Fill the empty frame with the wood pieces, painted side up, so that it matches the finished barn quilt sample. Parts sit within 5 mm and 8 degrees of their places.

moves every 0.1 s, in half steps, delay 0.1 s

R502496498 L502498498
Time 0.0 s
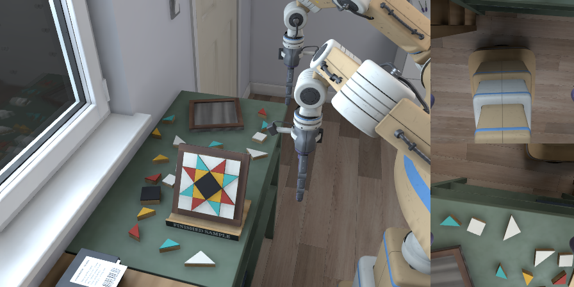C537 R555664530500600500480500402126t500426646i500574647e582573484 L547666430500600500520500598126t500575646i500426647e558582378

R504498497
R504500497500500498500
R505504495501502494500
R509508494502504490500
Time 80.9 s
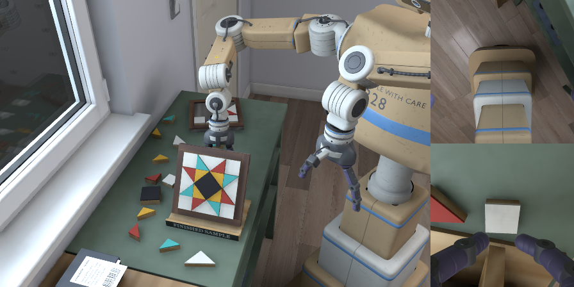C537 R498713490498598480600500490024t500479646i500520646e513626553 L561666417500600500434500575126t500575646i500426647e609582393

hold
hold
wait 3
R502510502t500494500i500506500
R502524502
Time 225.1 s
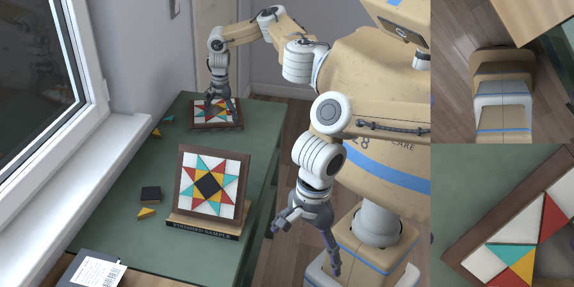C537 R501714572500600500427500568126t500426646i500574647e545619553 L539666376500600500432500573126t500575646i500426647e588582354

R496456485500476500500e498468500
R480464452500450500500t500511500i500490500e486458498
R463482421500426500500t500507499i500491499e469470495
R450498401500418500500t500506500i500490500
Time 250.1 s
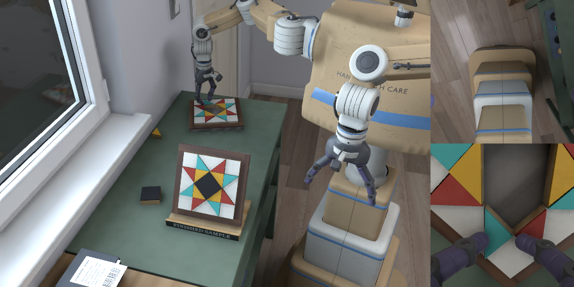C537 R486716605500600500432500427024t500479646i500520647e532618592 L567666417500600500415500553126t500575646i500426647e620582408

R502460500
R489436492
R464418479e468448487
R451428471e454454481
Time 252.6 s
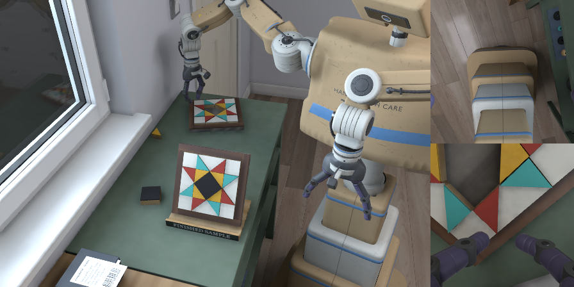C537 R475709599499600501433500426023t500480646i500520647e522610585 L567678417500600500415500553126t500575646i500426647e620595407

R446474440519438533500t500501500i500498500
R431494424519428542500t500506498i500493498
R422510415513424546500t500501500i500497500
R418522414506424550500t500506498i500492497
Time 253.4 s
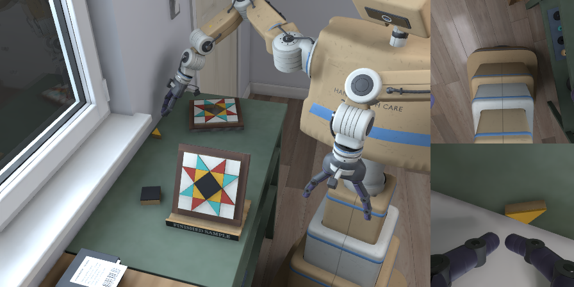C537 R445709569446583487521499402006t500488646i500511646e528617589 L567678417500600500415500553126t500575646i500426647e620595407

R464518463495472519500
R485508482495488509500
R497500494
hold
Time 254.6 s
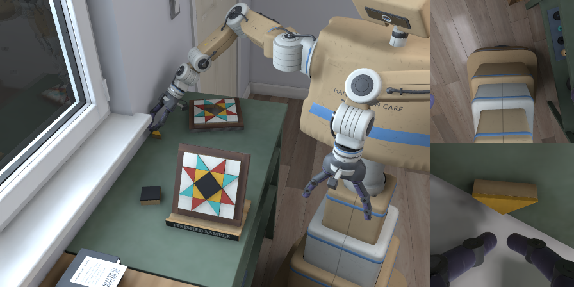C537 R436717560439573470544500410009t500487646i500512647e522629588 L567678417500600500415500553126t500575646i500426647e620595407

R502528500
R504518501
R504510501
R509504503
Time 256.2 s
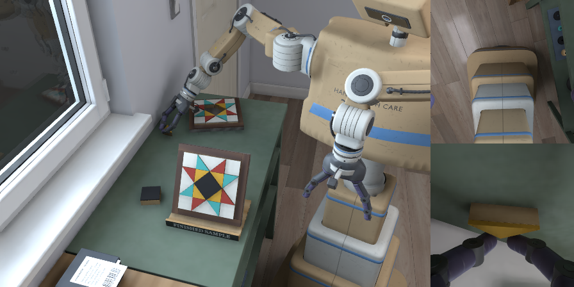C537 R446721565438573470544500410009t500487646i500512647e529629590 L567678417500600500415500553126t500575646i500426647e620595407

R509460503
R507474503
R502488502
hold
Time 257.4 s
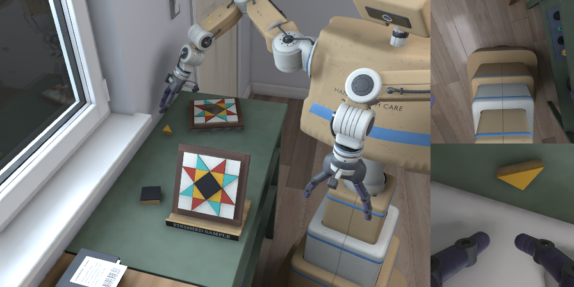C537 R446702573450587499499498400024t500480646i500520647e526609587 L567678417500600500415500553126t500575646i500426647e620595407

R509492491488584465500
R507512479485582468500
R506532471481582471500
R504544471478574475500
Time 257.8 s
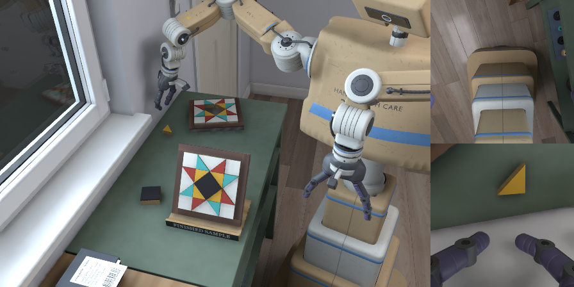C537 R448701572479597514441498419024t500480646i500520647e510609577 L567678417500600500415500553126t500575646i500426647e620595407

R500544476477564481500 L504498501
R501532484480552487500
R503516491487536492500
R504504497493520497500
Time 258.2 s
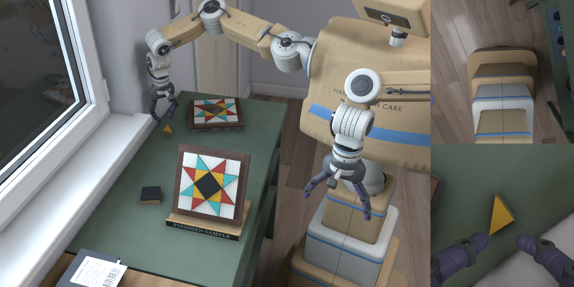C537 R448711567499600503410500457024t500480646i500520647e499618570 L567678417500600500415500553126t500575646i500426647e620595407

hold
hold
R502512502
R502526502
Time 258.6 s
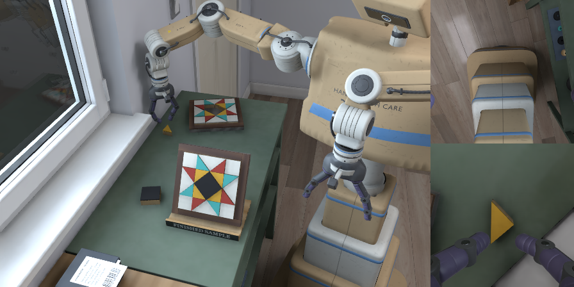C537 R448712566500600500406500465024t500480646i500520647e498619569 L567678417500600500415500553126t500575646i500426647e620595407

R502532500
R504530499
R504524501
R504512501
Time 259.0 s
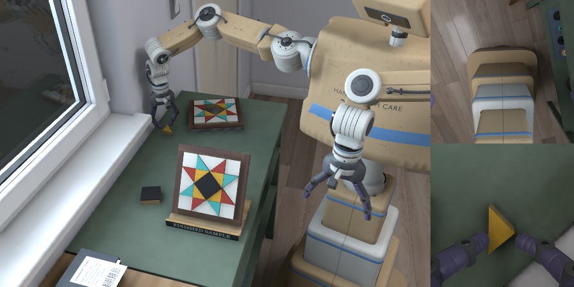C537 R448719566501600500406501465024t500480646i500520647e497621568 L567678417500600500415500553126t500575646i500426647e620595407

hold
R504498499
hold
hold
Rt500506500i500495500
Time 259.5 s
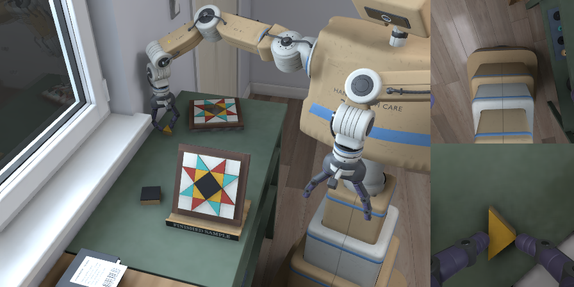C537 R448721566500600500406500465024t500480646i500520647e496622568 L567678417500600500415500553126t500575646i500426647e620595407

hold
Ri500495500
Rt500504498i500493498
Rt500507497i500488496
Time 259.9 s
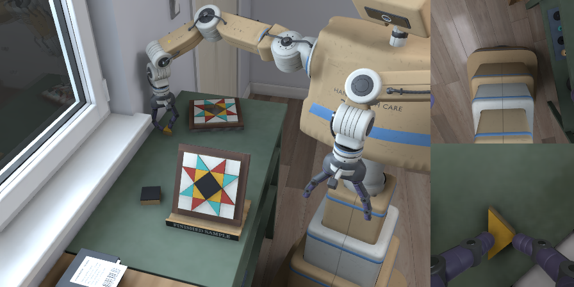C537 R448721566500600500406500465012t500486645i500515646e496622568 L567678417500600500415500553126t500575646i500426647e620595407

Rt500508497i500488495
Rt500508497i500488495
R504496501t500509497i500487495
R504492501t500510496i500485494
R504474501498502500500i500484494
R507452503498508500500t500511495i500483493
R525434518500526500500t500512495i500482492
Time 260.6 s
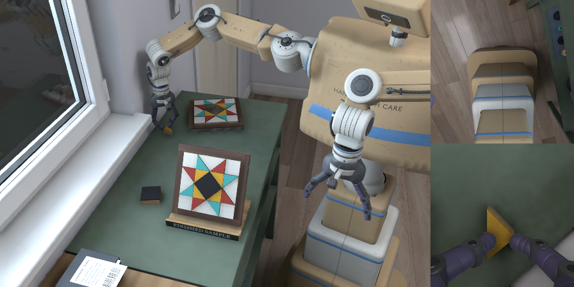C537 R448719566500600500406500465012t500486646i500515646e497621568 L567678417500600500415500553126t500575646i500426647e620595407

R549430539500546500500t500513494i500481491e547474543
R572448560500562500500t500514494i500479490
R591472575500574498500
R600488582500578498500t500516493i500477489e585478549
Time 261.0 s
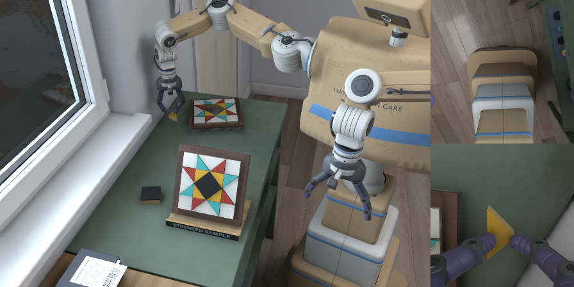C537 R457706574499600500400499496012t500486646i500514646e508615578 L567678417500600500415500553126t500575646i500426647e620595407

R598496580500576498500i500476488
R593506575500568498500
R588514569498560500500
R565516553498540500500
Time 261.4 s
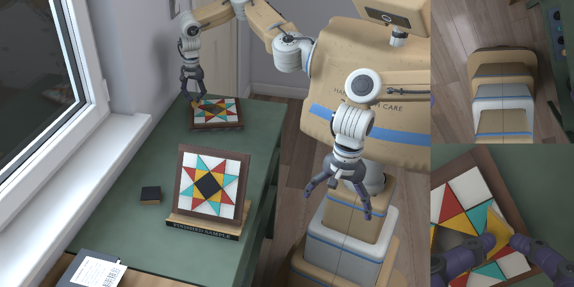C537 R480706593500600500416500555012t500486646i500514646e531614590 L567678417500600500415500553126t500575646i500426647e620595407

R546514535500524498500
R523506517502510500500
hold
R502496500500500500500
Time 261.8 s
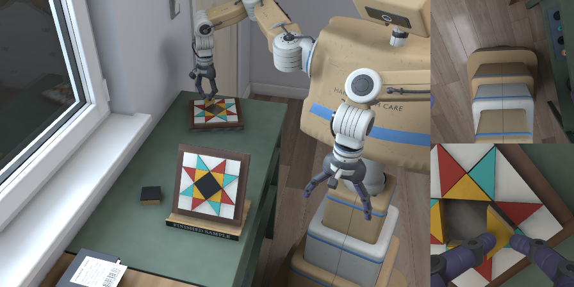C537 R488709600500600500426500567012t500486646i500514646e536615591 L567678417500600500415500553126t500575646i500426647e620595407

R502496500
hold
R502502502
R502506502500502500500
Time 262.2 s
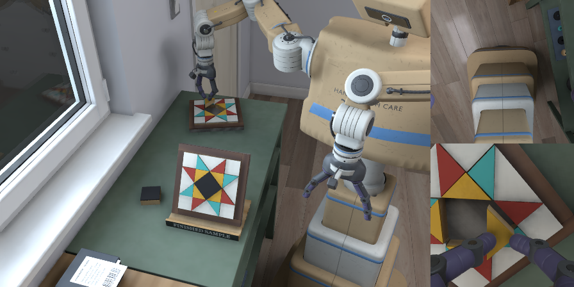C537 R488709600500600500426500568012t500486646i500514646e536615591 L567678417500600500415500553126t500575646i500426647e620595407

R502510502
R502514502
R502516500
R502514500
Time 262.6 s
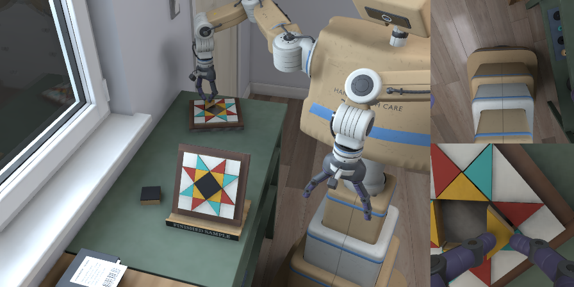C537 R488712600500600500427500568012t500486646i500514646e535617591 L567678417500600500415500553126t500575646i500426647e620595407

R498510502
R499508504
R499506504
R501504504
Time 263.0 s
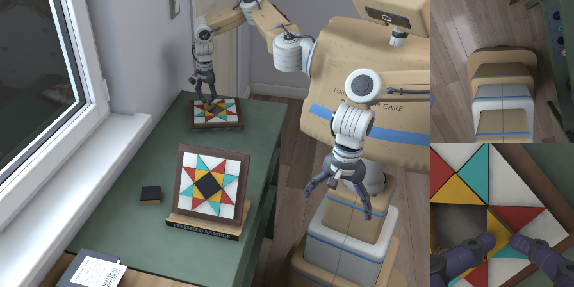C537 R487715601500600499427500568012t500486646i500514646e534619591 L567678417500600500415500553126t500575646i500426647e620595407

R502500502
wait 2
Rt500515493i500478489
Rt500507497i500488495
Rt500497499i500501499
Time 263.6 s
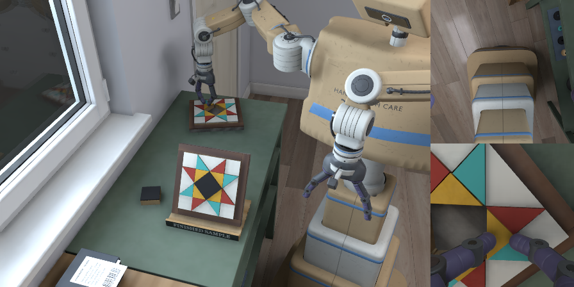C537 R487716601500600500427500568012t500486646i500514646e534619591 L567678417500600500415500553126t500575646i500426647e620595407

Rt500494500i500505500
Rt500493500i500507500
Rt500495501i500506501
hold
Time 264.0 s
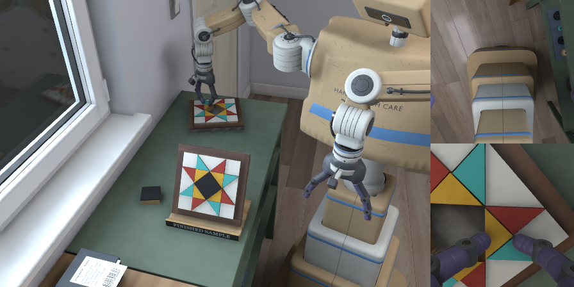C537 R487716601500600500427500568022t500480646i500519646e534619591 L567678417500600500415500553126t500575646i500426647e620595407

hold
Rt500501500
hold
R502484498500498500500
R499462494500496500500
R491452467498490502500
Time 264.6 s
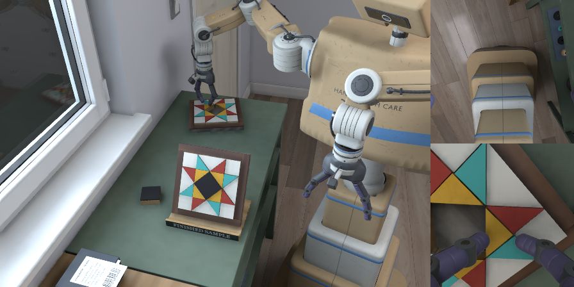C537 R487714600500600500426500567024t500480646i500520647e534619591 L567678417500600500415500553126t500575646i500426647e620595407

R476458425495482505500
R465468396495476505500
R462480385494476503500
R461486383494480501500
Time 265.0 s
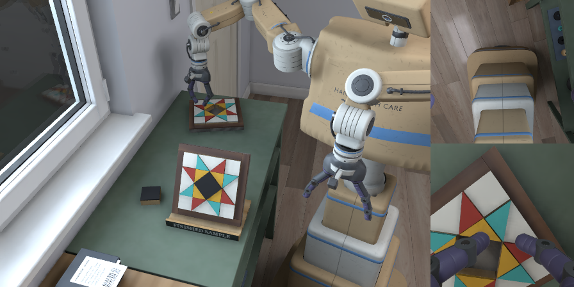C537 R481706583497600497417499556024t500480646i500520647e533614590 L567678417500600500415500553126t500575646i500426647e620595407

R461490383494480503500
R461492381492480503500
R459494381492480503500e427504463
R459496383494480503500
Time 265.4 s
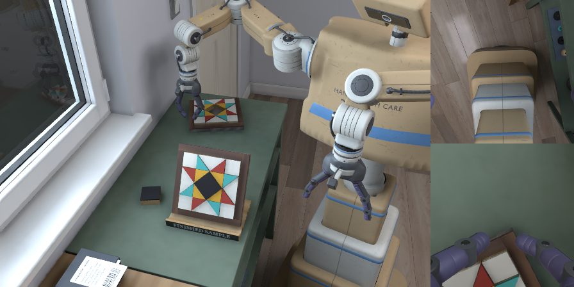C537 R471705557497600493410500543024t500480646i500520647e520615586 L567678417500600500415500553126t500575646i500426647e620595407

R461498383494480503500
R461498383492480503500
R461500383492480503500
R461500381494480501500
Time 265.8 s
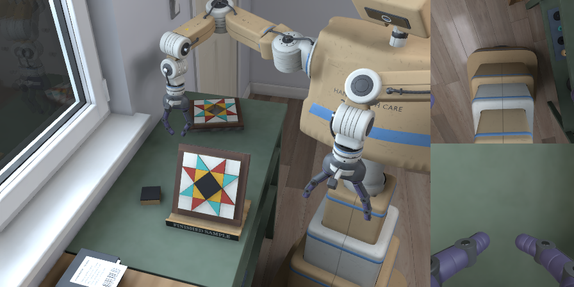C537 R462705530497599488404500529024t500480646i500520647e504618575 L567678417500600500415500553126t500575646i500426647e620595407

R461502383494480501500
R459504379494480503500
R459506381494480503500
R461510383494478503500
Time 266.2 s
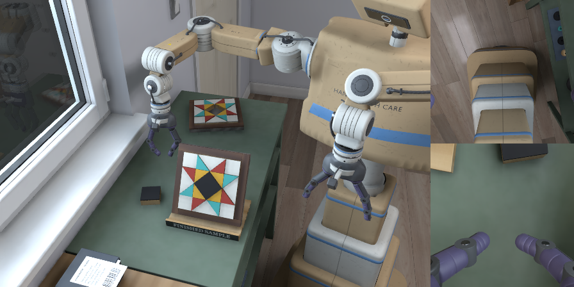C537 R453706504499599484401501514024t500480646i500520647e489626558 L567678417500600500415500553126t500575646i500426647e620595407

R464512388494480503500e463528392
R469512408494482503500e475512405
R478508437496486503500e487502427
R488506465498492502500
